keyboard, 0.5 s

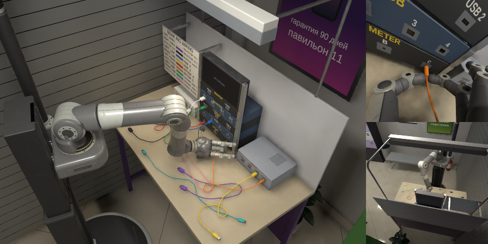R 207 1301 1187, 88 36 32, 47 -48 -74, 4, tips 0 -16 158, 30 100 173, 0 12 159, -30 100 174. Camera 1338, 0 69 73, 100 0 0

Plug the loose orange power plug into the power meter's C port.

> d2 r1 w2 x4 index 0 -2 1 ring 0 -5 2
